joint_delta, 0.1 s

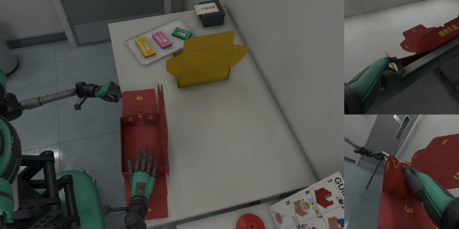R joints 10 32 -9 101 94 -59 -62, 468 -125 790, 13 53 -84, 42 74 53, 30, tips 56 104 74, 27 143 97, 4 153 102, -18 145 97, -40 123 85. L joints 0 17 13 76 137 -61 -120, 496 264 749, 74 -54 -39, -31 24 -92, 0, tips 32 -78 94, 28 -110 121, 6 -40 64, -10 -37 56, -22 -38 55. Torso joints 219. Base. Camera 450 -546 1842, 18 51 -84, 94 -34 0

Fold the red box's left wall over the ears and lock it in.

R499494494486497501487502t503497502i500500501m500500500r500500500l498497502 L511568461570469537609500t499500499i500500500m500500500r500499502l501501501 B500500500
